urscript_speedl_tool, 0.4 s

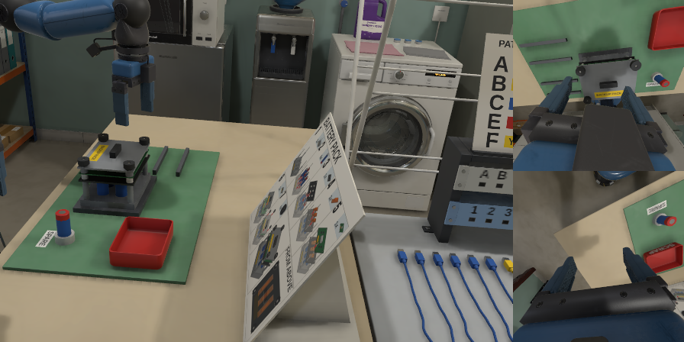R -393 404 678, 0 100 0, 28 0 96, 86. L -243 405 1103, 0 100 0, -33 0 -94, 94. Base. Camera 1414, 3 43 90, 100 -7 0

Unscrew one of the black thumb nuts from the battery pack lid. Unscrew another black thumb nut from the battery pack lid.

speedl(in_tool([0.039, 0.236, 0.030, -0.01, 0.00, 1.39]), a=5) # right
rq_move(151) # right
speedl(in_tool([-0.012, -0.058, 0.050, 0.00, 0.00, 1.76]), a=5) # left
rq_move(153) # left
set_base([0.000, 0.000, 0.000])
